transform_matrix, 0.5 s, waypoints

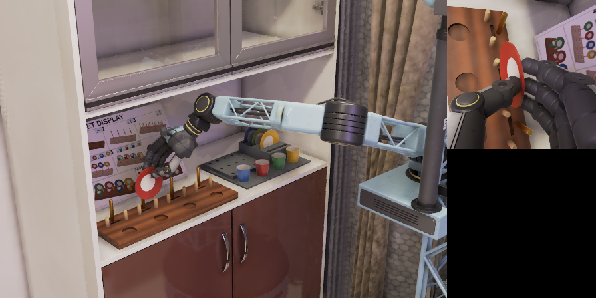R 617 725 159, 40 54 -74, 92 -19 35, 0, tips 0 -11 175, 30 7 177, 0 10 178, -30 7 177. Camera -949 1700 970, 72 -58 -37, -63 -77 -1
matrix: -0.050 0.915 0.399 0.617 0.818 -0.192 0.542 0.725 0.573 0.354 -0.739 0.159; gripper: 0.000; thumb: 0.000 -0.011 0.175; index: 0.030 0.007 0.177; middle: 0.000 0.010 0.178; ring: -0.030 0.007 0.177

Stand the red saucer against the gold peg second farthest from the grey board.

matrix: -0.047 0.912 0.406 0.619 0.819 -0.197 0.538 0.734 0.571 0.359 -0.738 0.155; gripper: 0.001; thumb: 0.000 0.009 0.165; index: 0.030 0.000 0.174; middle: 0.000 -0.007 0.171; ring: -0.030 -0.001 0.174
